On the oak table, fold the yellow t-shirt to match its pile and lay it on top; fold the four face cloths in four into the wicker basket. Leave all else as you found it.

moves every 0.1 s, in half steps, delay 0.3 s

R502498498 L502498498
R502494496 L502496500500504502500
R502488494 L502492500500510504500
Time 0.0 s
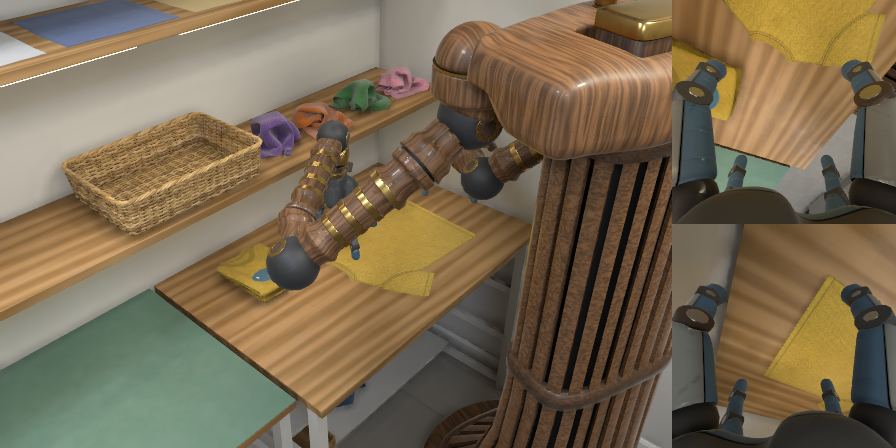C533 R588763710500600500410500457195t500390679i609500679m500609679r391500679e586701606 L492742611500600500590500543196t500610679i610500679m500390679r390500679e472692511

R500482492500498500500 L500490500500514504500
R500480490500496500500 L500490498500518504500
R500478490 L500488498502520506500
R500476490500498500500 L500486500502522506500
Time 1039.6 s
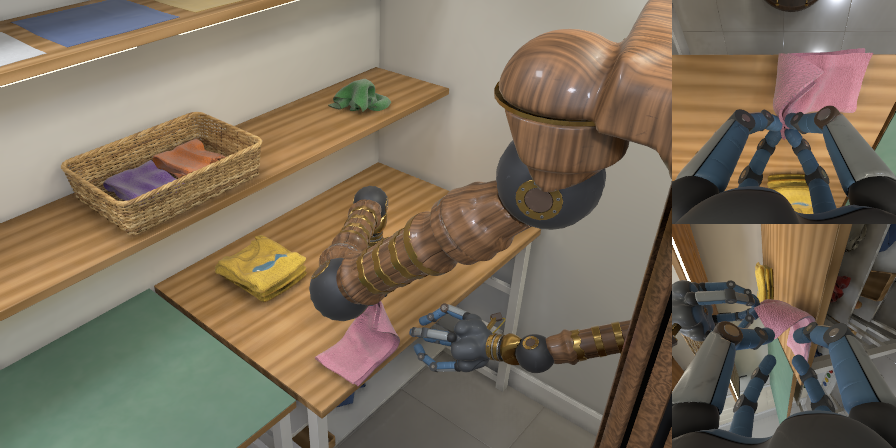C533 R543771541423531556476567430044t500468679i531500679m500531678r469500679e688698487 L513765571500600500502500400008t500514675i511496674m501486674r486500674e496676470

L492500490512498488500
L492500488512500488500
L490498488514500488500
L490498488514498486500
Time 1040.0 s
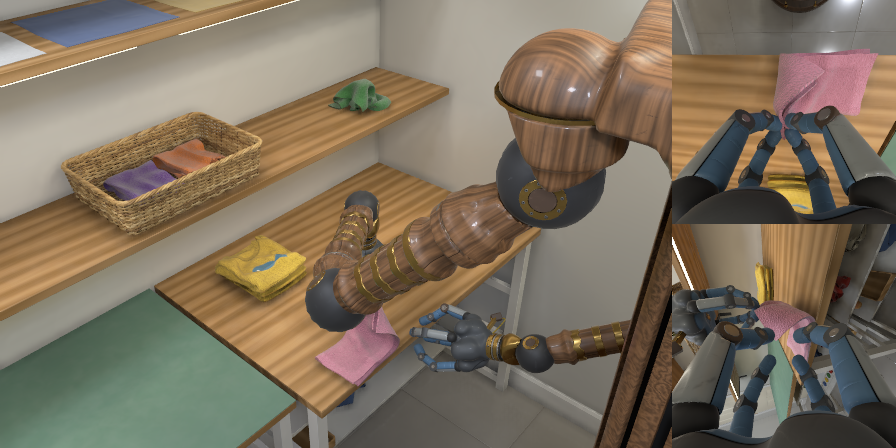C533 R543771541423531556476567430044t500468679i531500679m500531678r469500679e688698487 L511765570506600506503506400008t500514675i511496674m501486674r486500674e494678464

L488500486514498486500
L488500486516498486500
L488502486516498484500
L486502486516498484500
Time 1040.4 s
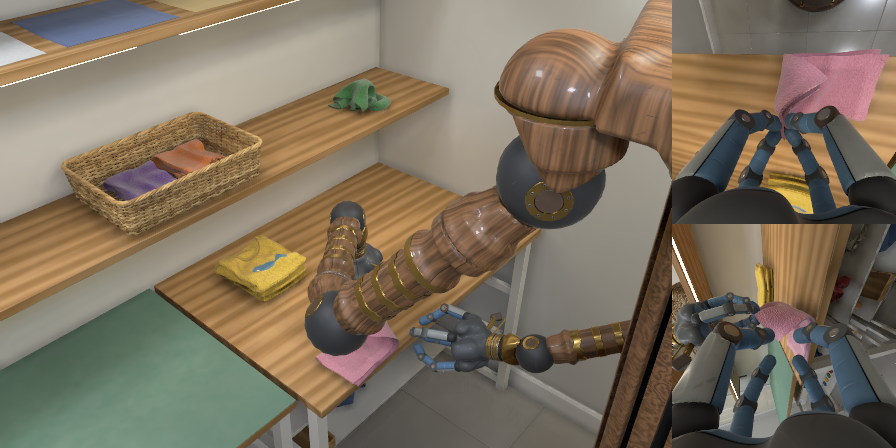C533 R543771541423531556476567430044t500468679i531500679m500531678r469500679e688698487 L510765568516597516504516401008t500514675i511496674m501486674r486500674e494682453

L486500484516498482500e508516458
L486500484518498482500e510514460
L486502484518498482500
L486502484518500482500
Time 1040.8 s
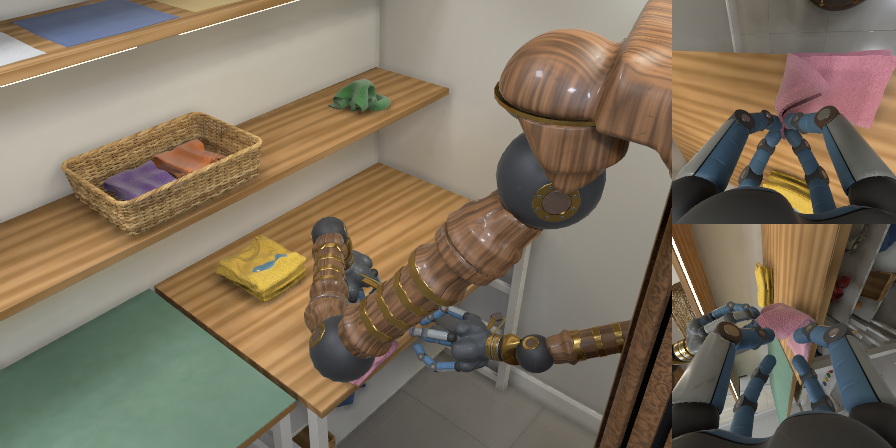C533 R543771541423531556476567430044t500468679i531500679m500531678r469500679e688698487 L507766566527592528508527404008t500514675i511496674m501486674r486500674e496686443

L486504484518500482500
L486504484518498482500
L486506482518498482500
L484508482518498484500
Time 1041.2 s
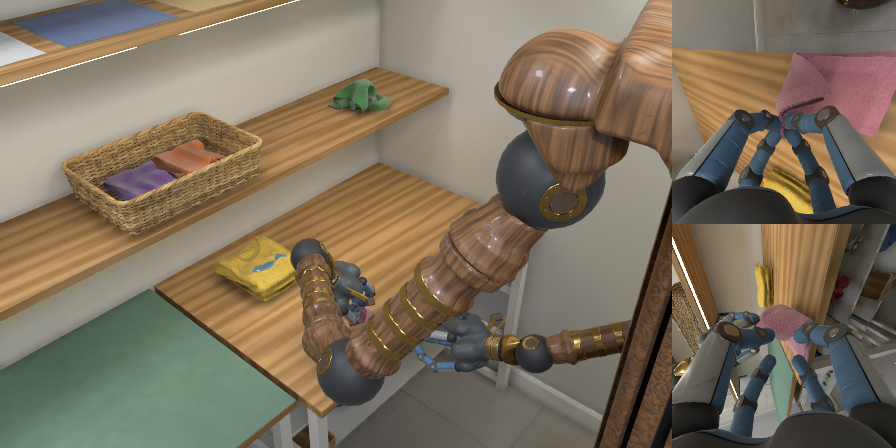C533 R543771541423531556476567430044t500468679i531500679m500531678r469500679e687698487 L504766563539583540513538408008t500514675i511496674m501486674r487500674e500690434

L484512480516498484500
L482512480516498484500
L482516480514498486500
L482518480512498488500
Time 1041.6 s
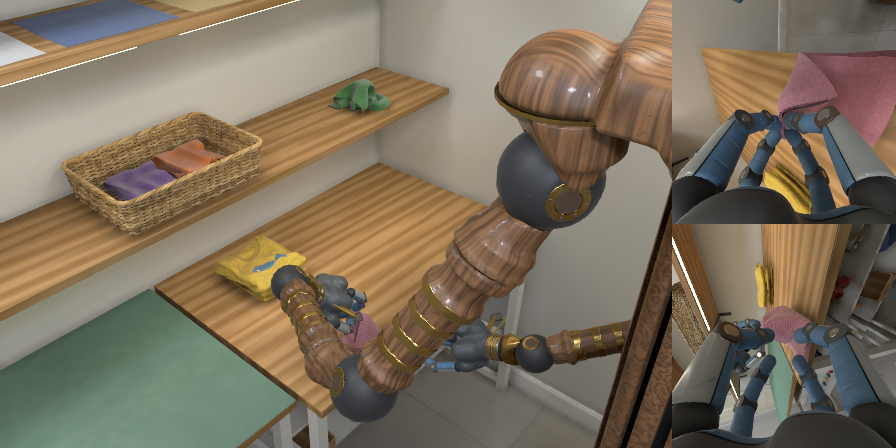C533 R543771541423531556476567430044t500468679i531500679m500531678r469500679e687698487 L500767559548571551520548415008t500514675i511496674m501487674r487500674e505694429

L482520478510498488500
L482522478510498488500
L482522480508498490500
L484522480508498492500
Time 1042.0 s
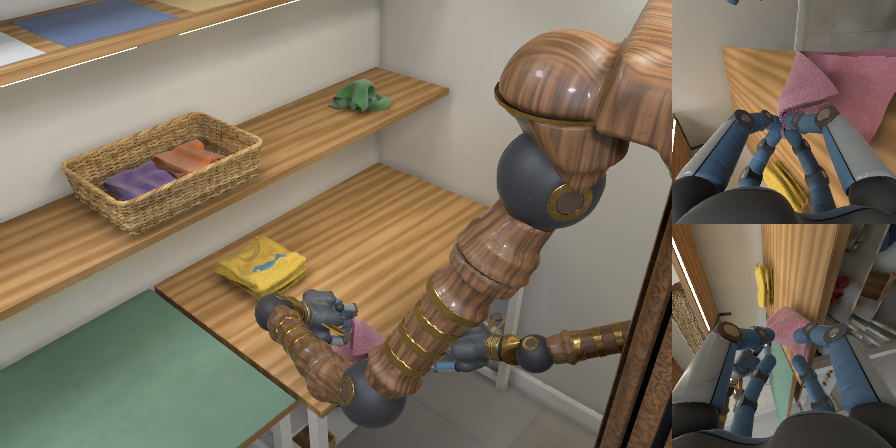C533 R543771541423531556476567430044t500468679i531500679m500531678r469500679e687698487 L496770555555559559527554420008t500514675i511496674m501487674r487500674e508695429

L484522482506498494500
L484522482504498494500
L486520484504500496500
L490516486504500496500
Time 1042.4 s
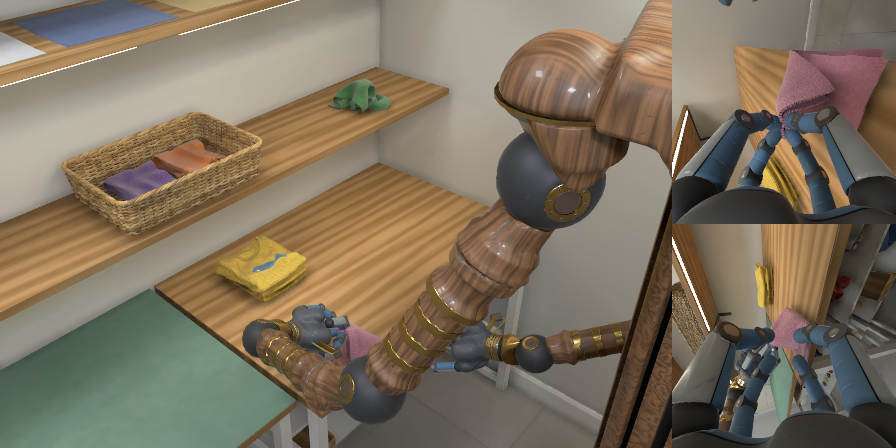C533 R543771541423531556476567430044t500468679i531500679m500531678r469500679e687698487 L492775551558550564533557425008t500514675i511496674m501487674r487500674e507695431

L494508492
hold
hold
hold
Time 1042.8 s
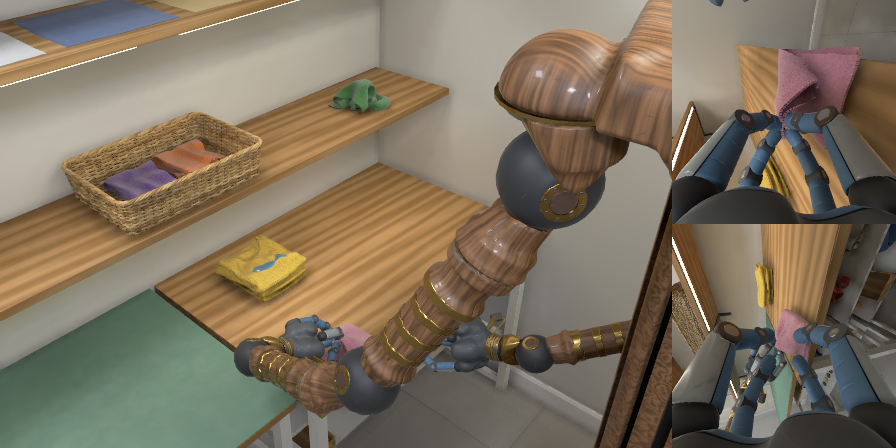C533 R543771541423531556476567430044t500468679i531500679m500531678r469500679e687698487 L489780548560546566536558427008t500514675i511496674m501487674r487500674e505694434

hold
hold
L504496500
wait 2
L502498500
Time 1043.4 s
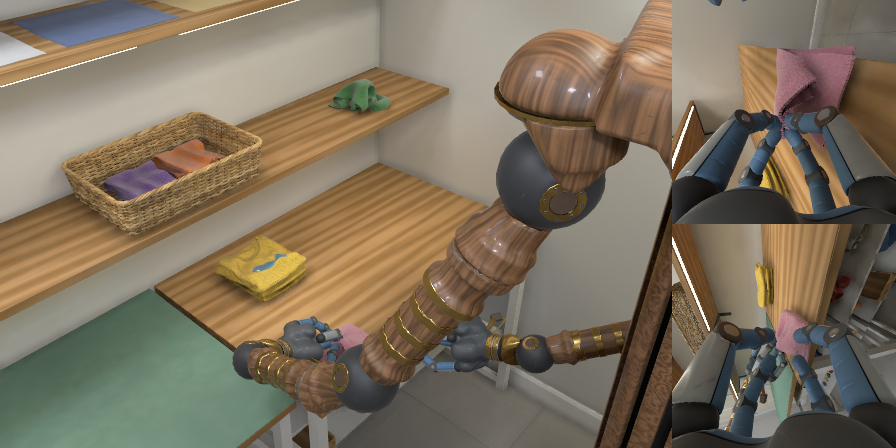C533 R543771541423531556476567430044t500468679i531500679m500531678r469500679e687698487 L488780547560546566536558427008t500514675i511496674m501487674r487500674e505693435

hold
L502496500504500502500
L502494500508504506500
L502494498512506510500
L502492498514508512500e496500496
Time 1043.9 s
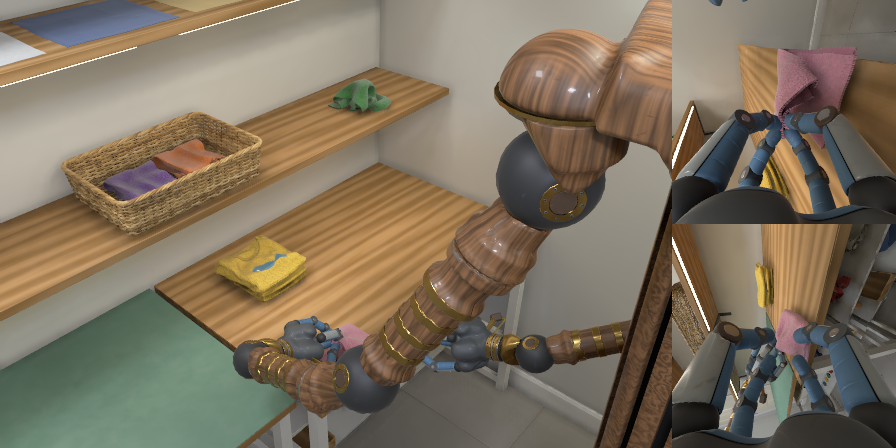C533 R543771541423531556476567430044t500468679i531500679m500531678r469500679e687698487 L488780548560546566536559427008t500514675i511496674m501487674r487500674e505693435

L504490498516510514500e494498496
L502490498518512516500e498500498
L502490498520512516500e502502500
L504490498520512518500e502500500
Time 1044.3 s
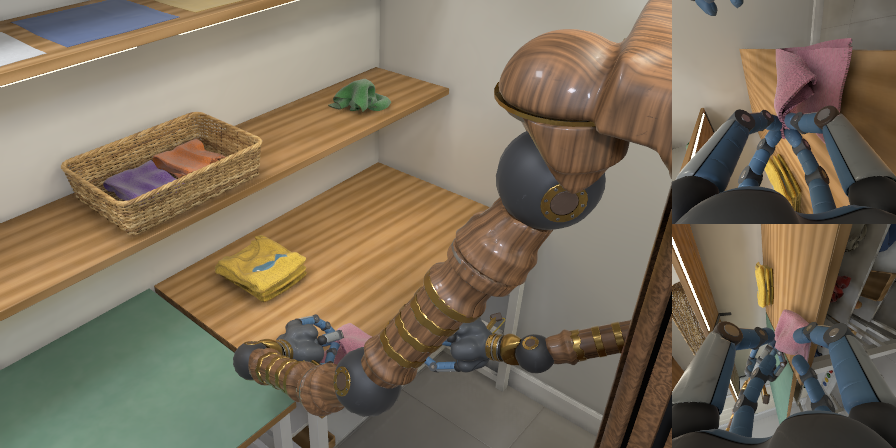C533 R543771541423531556476567430044t500468679i531500679m500531678r469500679e687698487 L488779548560544567527568432008t500514675i511496674m501487674r487500674e506694434

L504488498522512518500e502498500
L504488498522512518500
L504490498520512518500
L502490500520512518500
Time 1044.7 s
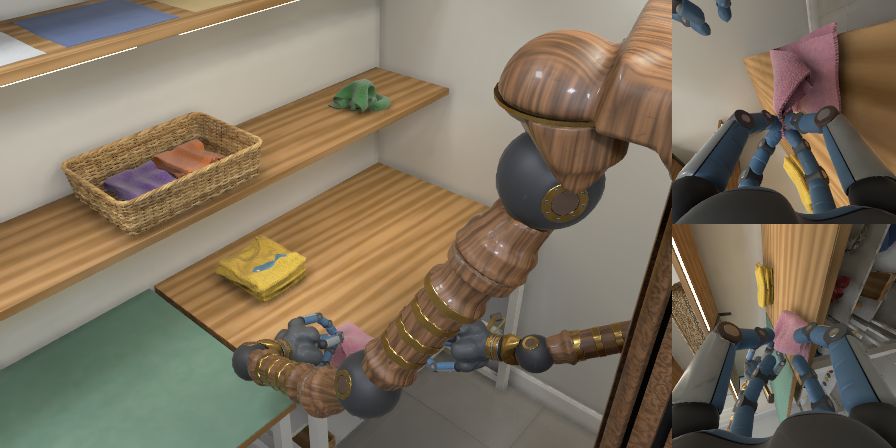C533 R543771541423531556476567430044t500468679i531500679m500531678r469500679e687698487 L488777547560542568511580441008t500514675i511496674m501487674r486500674e506694433

L502490500518512516500
L504490498516510514500
L504490498514510512500
L504492498514508512500
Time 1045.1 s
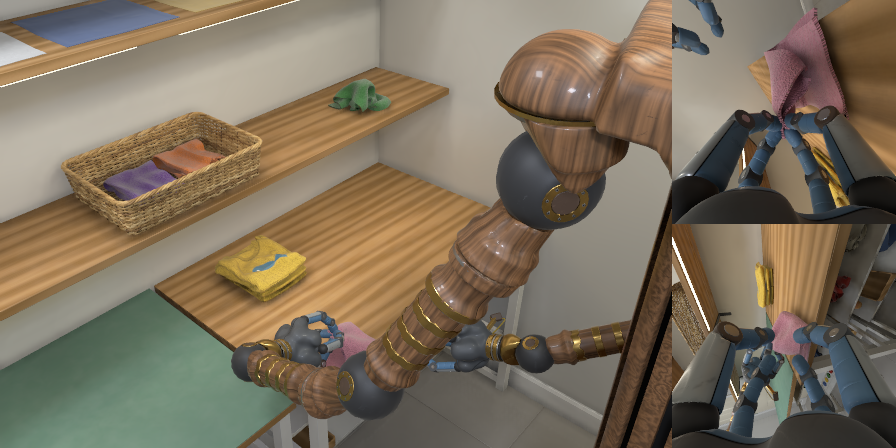C533 R543771541423531556476567430044t500468679i531500679m500531678r469500679e687698487 L489775547561539569495589454008t500514675i511496674m500487674r486500674e507695432

L502494500510506508500
hold
hold
hold
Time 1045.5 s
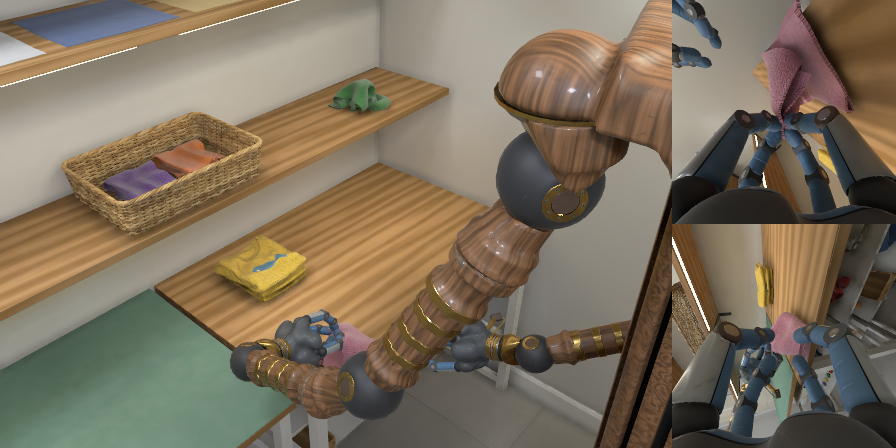C533 R543771541423531556476567430044t500468679i531500679m500531678r469500679e687698487 L489773547562537569484592465008t500514675i511496674m500487674r486500674e507695432

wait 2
L502498498496496496500
L502498498492494492500
L502496500490494488500
L502496500488494486500
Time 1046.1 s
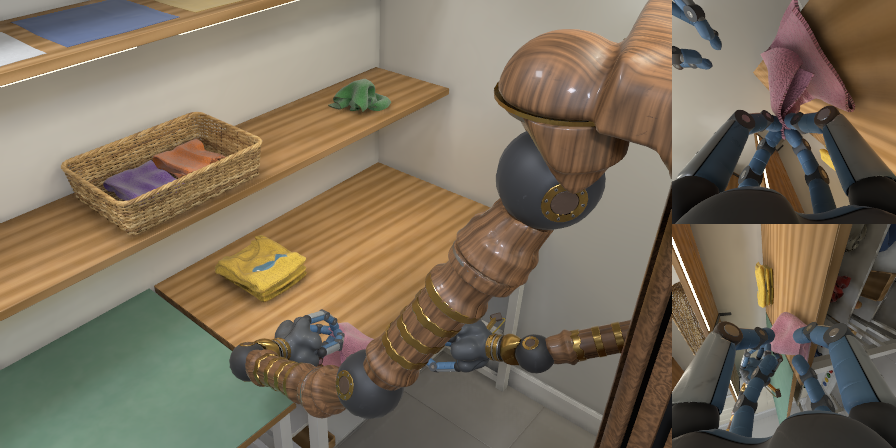C533 R543771541423531556476567430044t500468679i531500679m500531678r469500679e687698487 L489773547562537569483592465008t500514675i511496674m500487674r486500674e507694433

L502496498486492484500
L502496498486490484500
L502496498484490482500e494498496
L502496498484490480500
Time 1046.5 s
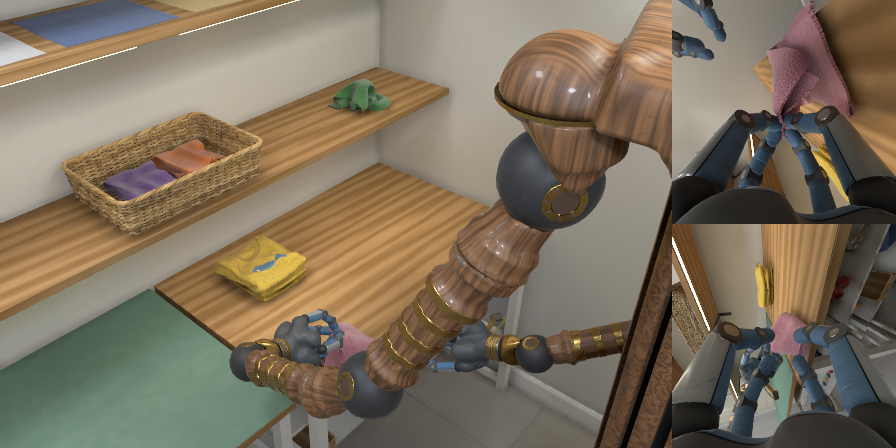C533 R543771541423531556476567430044t500468679i531500679m500531678r469500679e687698487 L489773547562537569493590458008t500514675i511496674m500487674r486500674e507695433

L502498498482490480500
L504498500482488478500
L502496500480488476500
L502498498480488476500
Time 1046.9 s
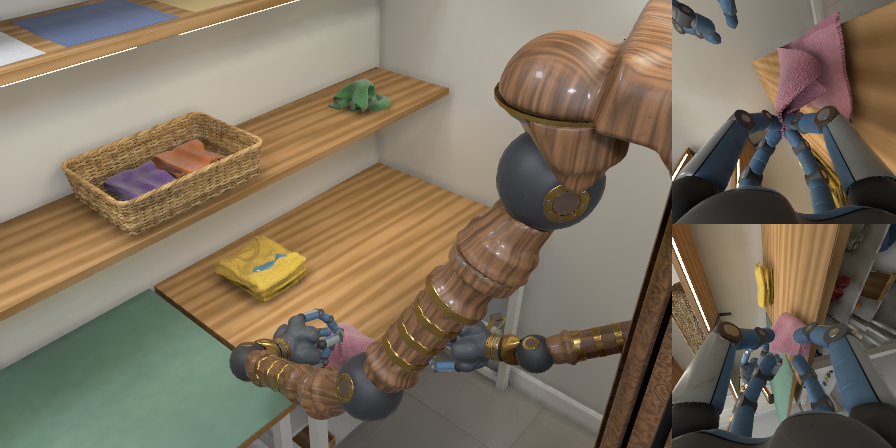C533 R543771541423531556476567430044t500468679i531500679m500531678r469500679e687698487 L489772547562537569509584447008t500514675i511496674m501487674r486500674e507695432

L502498498480488476500
L504500498480488476500
L502500498480488476500e492494502
L502500498480488476500
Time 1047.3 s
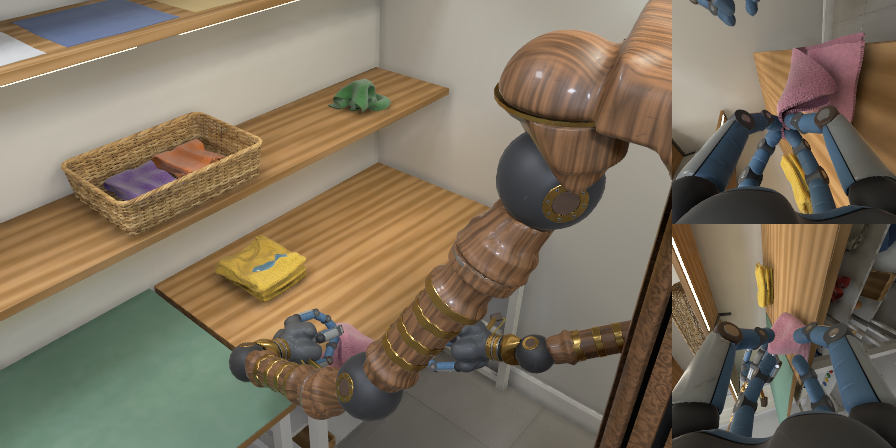C533 R543771541423531556476567430044t500468679i531500679m500531678r469500679e687698487 L489772547562536569528572437008t500514675i511496674m501487674r486500674e507695432

L500502498480488476500
L504504498480488476500
L502504498480488476500
L502502498480488478500
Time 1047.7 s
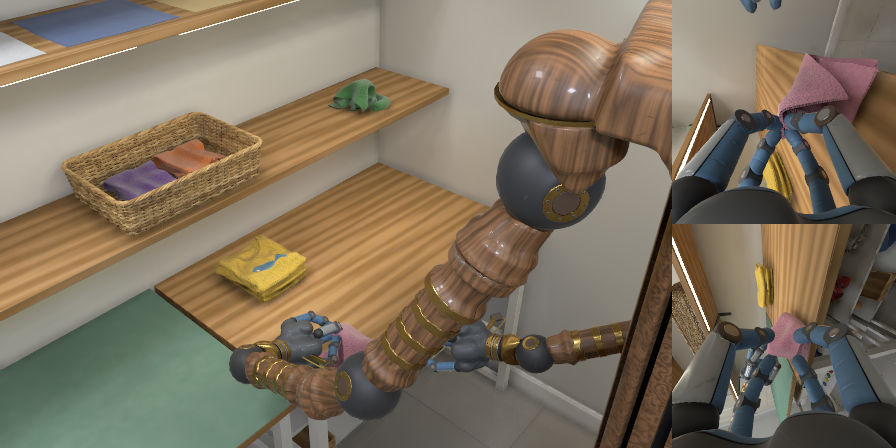C533 R543771541423531556476567430044t500468679i531500679m500531678r469500679e687698487 L489773546562536569546555430007t500514675i511497674m501487674r487499674e506694432

L502502498482490480500
L504504498482490480500
L502504498484490480500
L502504498486492482500
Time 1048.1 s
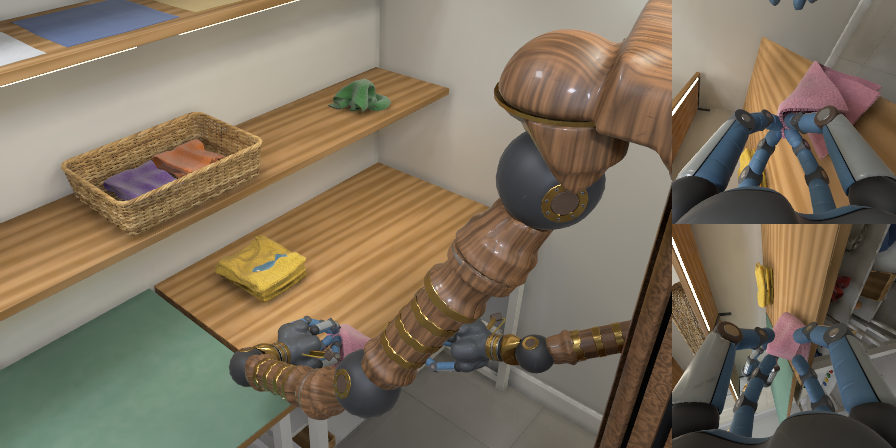C533 R543771541423531556476567430044t500468679i531500679m500531678r469500679e687698487 L489774546562535570561534428007t500514675i511497674m501487674r487499674e506694433

L502504500486494484500
L502504500486494486500e490494504
L502502498488492488500
L502500498492494490500
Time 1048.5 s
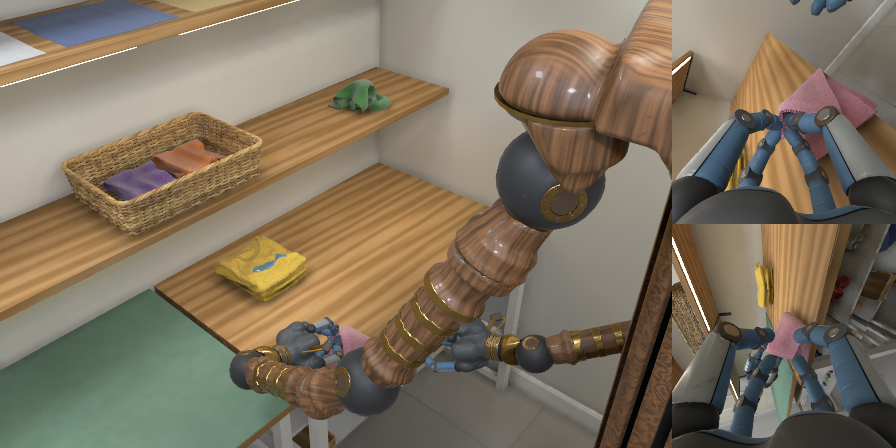C533 R543771541423531556476567430044t500468679i531500679m500531678r469500679e687698487 L489775546563534570570515430007t500514675i511497674m501487674r487499674e505694434

L504500498496498492500
hold
R502500500
hold
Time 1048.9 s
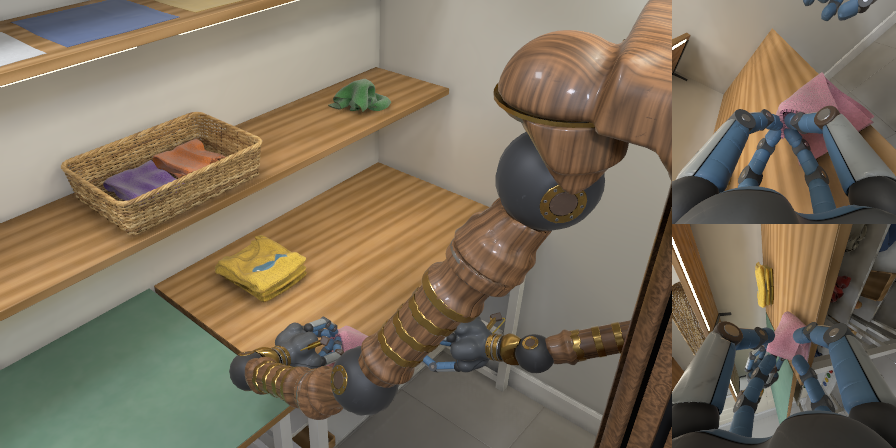C533 R543771541423531556476567430044t500468679i531500679m500531678r469500679e688698487 L489776546563534570574502433007t500514675i511497674m501487674r487499674e505693434

hold
hold
hold
hold
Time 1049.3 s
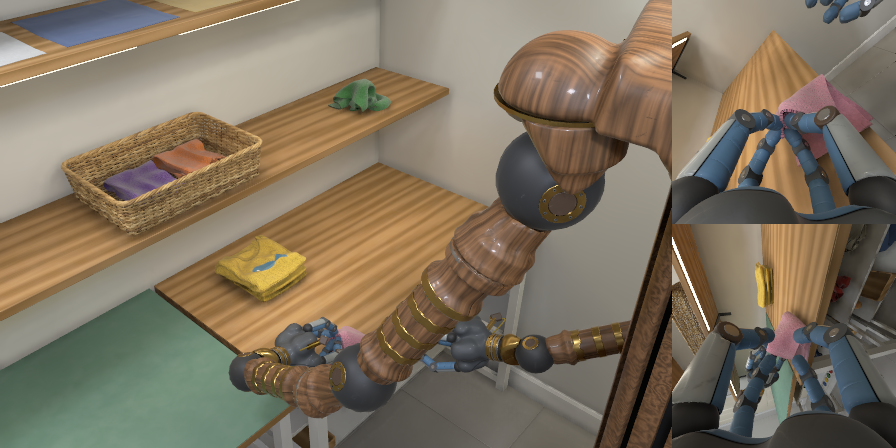C533 R543771541423531556476567430044t500468679i531500679m500531678r469500679e688698487 L489776546563534570574500433007t500514675i511497674m501487674r487499674e504693435

L506504492500500502500
L510510484502500504500
L512512482504502506500
L510512480504502508500
L510514482504504510500
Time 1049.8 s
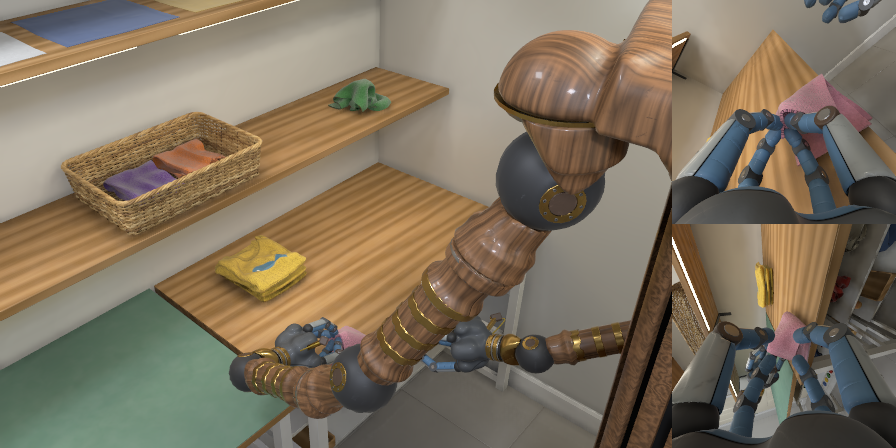C533 R543771541423531556476567430044t500468679i531500679m500531678r469500679e688698487 L489777545563534570574501433007t500514675i511497674m501487674r487499674e505693434

L508514486504504510500
L504512492506506512500
L500510498508508516500
L494506504508508518500
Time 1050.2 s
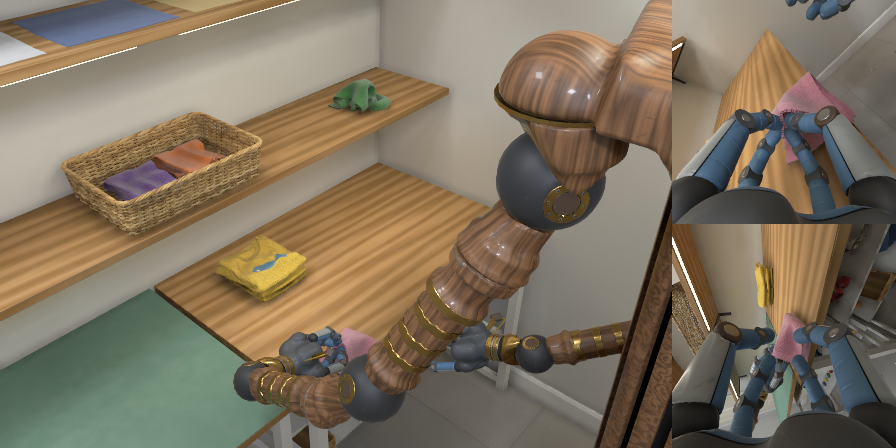C533 R543771541423531556476567430044t500468679i531500679m500531678r469500679e688698487 L491780541562536570572507431007t500514675i511497674m501487674r487499674e508695431

L494504508508508518500
L494504510508508516500
L494504510508508516500
L494502510510508516500
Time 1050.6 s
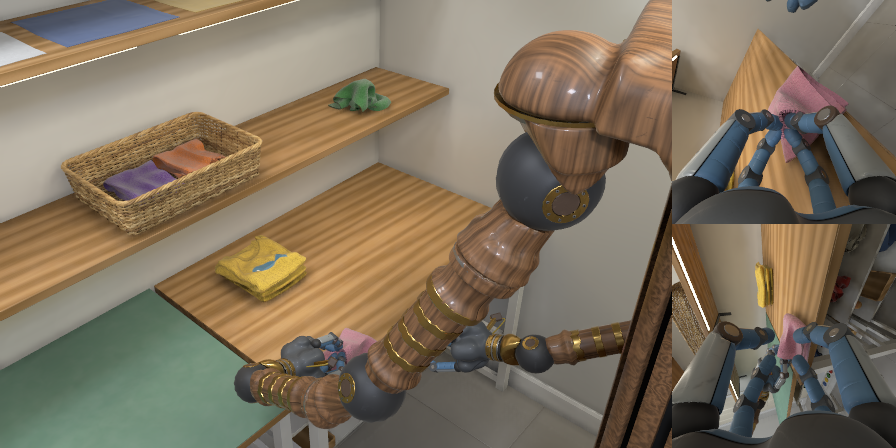C533 R543771541423531556476567430044t500468679i531500679m500531678r469500679e687698487 L491783540562539568567519429007t500514675i511497674m501487674r487499674e507695432

L494500508510506516500
L496500506508506514500e490492508
L496500504508506512500
L496500504508506512500
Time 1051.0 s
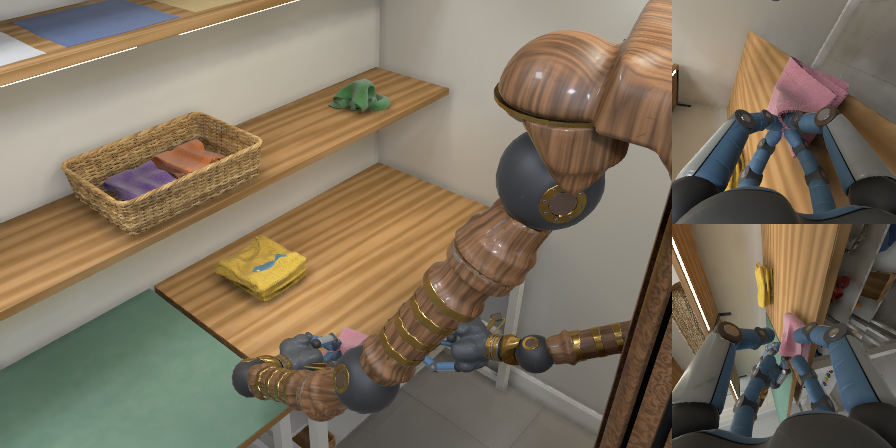C533 R543771541423531556476567430044t500468679i531500679m500531678r469500679e687698487 L489784543561541567560532426007t500514675i511497674m501487674r486499674e505694435

L500502502508506512500
L500500502506506510500
L500498502504504506500
L500498502502502504500
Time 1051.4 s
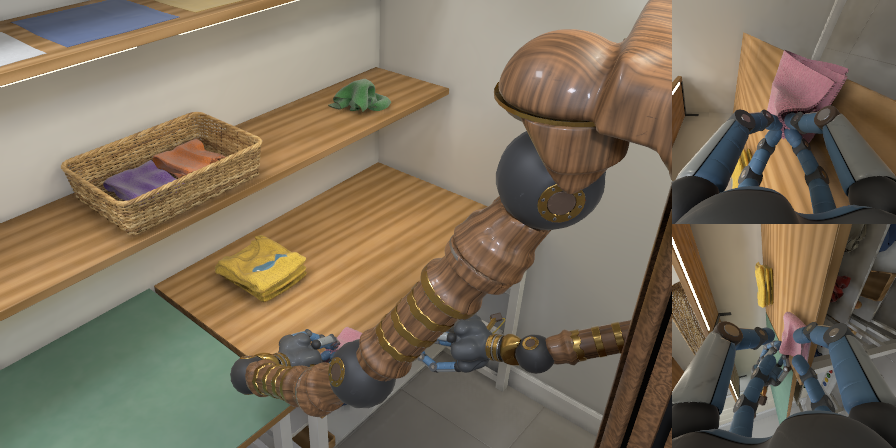C533 R543771541423531556476567430044t500468679i531500679m500531678r469500679e687698487 L487785544560543567552542426007t500514675i511496674m501487674r486499674e504692437

hold
hold
L500498500504502502500
L498498502506504506500
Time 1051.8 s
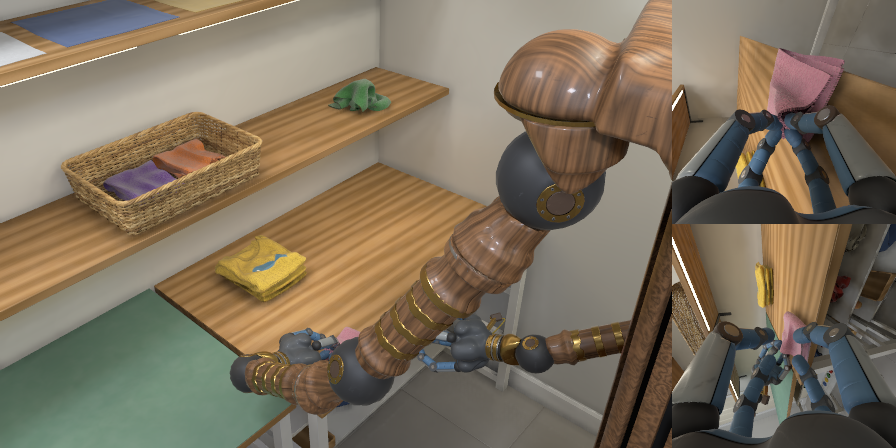C533 R543771541423531556476567430044t500468679i531500679m500531678r469500679e687698487 L487785544560544567548547426007t500514675i511496674m501487674r486499674e503692438

L496498504506504508500
L496498506508506510500
L496498504508506510500
L496498504508506508500
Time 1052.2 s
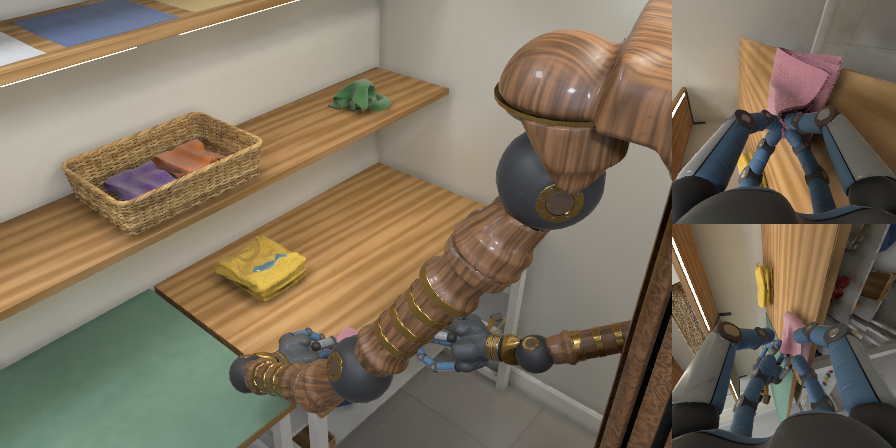C533 R543771541423531556476567430044t500468679i531500679m500531678r469500679e687698487 L486785545560544567545550426007t500514675i511496674m501487674r486499674e503692439

L498500504508506508500
L498500504506504508500
hold
hold
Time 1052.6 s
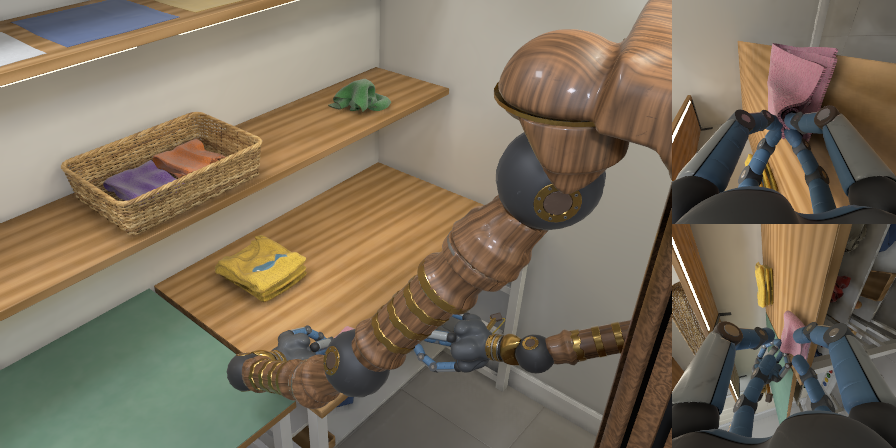C533 R543771541423531556476567430044t500468679i531500679m500531678r469500679e687698487 L485785546560544567539557428007t500514675i511496674m501487674r486499674e502690441

hold
L502496500t500478484i469504475m499531475r533500475
L502494500t500488491i482504485m499519485r521500485
L502494500t500509500i507504499m499494499r495500499
L502494500t500524503i526504504m499476504r476500504
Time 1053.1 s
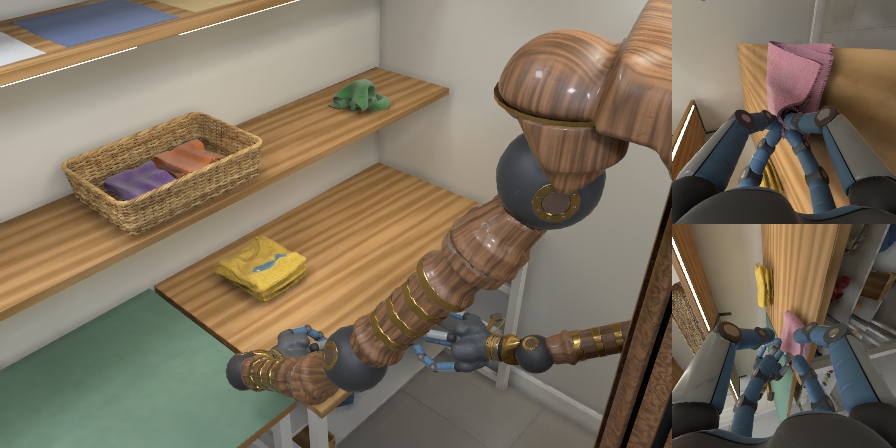C533 R543771541423531556476567430044t500468679i531500679m500531678r469500679e687698487 L484785546560544567535560429007t500514675i511496674m501487674r486500674e501690443

L502494498t500526504i529504505m498472505r473500505
L504494498i525501506m498475506r476500505
L504494500t500506501i510500502m499490502r490500502
L502494500m500498501r498500501
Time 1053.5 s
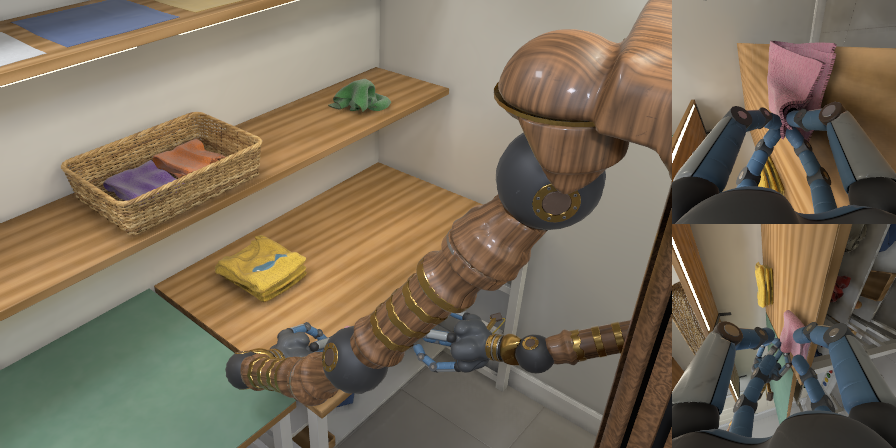C533 R543771541423531556476567430044t500468679i531500679m500531678r469500679e687698487 L484785547560544567535560429023t500523676i518499674m501481674r481500674e501690442

L502494500i498500499m500502499r502500499
L502494498t500496499i494500498m500507498r507500498
L502494498t500493497i489500496m500511496r511500496
L504494500t500493498i490500497m500510497r510500497
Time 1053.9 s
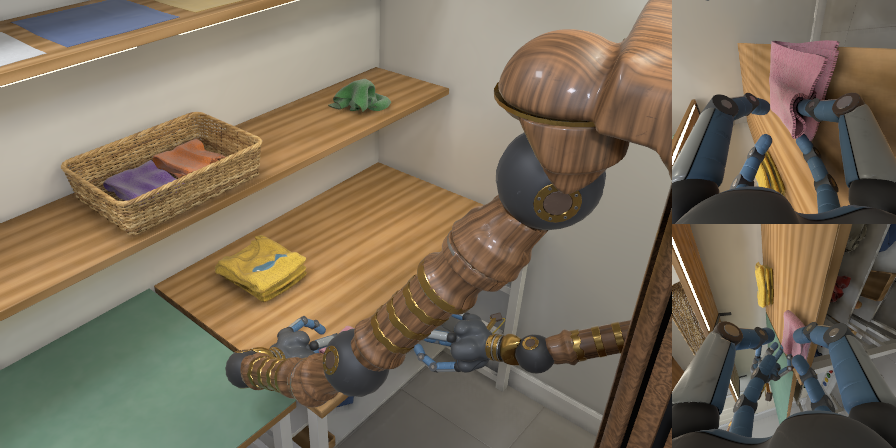C533 R543771541423531556476567430044t500468679i531500679m500531678r469500679e687698487 L484784547560544567535560429062t500541679i541500679m500459679r459500679e502690441

L504494500t500497499i495500498m500505498r505500498
L502494500t500500501i500500501m500500501r500500501
L502494500i502500502m500497502r498500502
L502494500t500502501i503500502r497500502
